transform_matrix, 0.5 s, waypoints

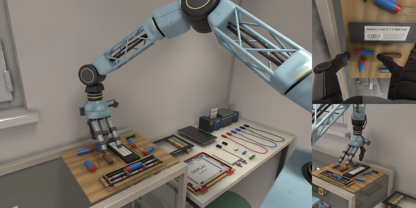R 824 134 48, -4 1 -100, -99 15 4, 76, tips 0 -51 176, 30 125 157, 0 48 178, -30 125 157. Camera 106 544 465, 65 -69 -31, -73 -69 1
matrix: -0.150 -0.988 -0.036 0.824 -0.989 0.150 0.009 0.134 -0.003 0.037 -0.999 0.048; gripper: 0.076; thumb: 0.000 -0.051 0.176; index: 0.030 0.125 0.157; middle: 0.000 0.048 0.178; ring: -0.030 0.125 0.157

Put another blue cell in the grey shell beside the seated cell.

matrix: -0.167 -0.985 -0.036 0.821 -0.986 0.167 0.009 0.139 -0.003 0.037 -0.999 0.039; middle: 0.000 0.049 0.178
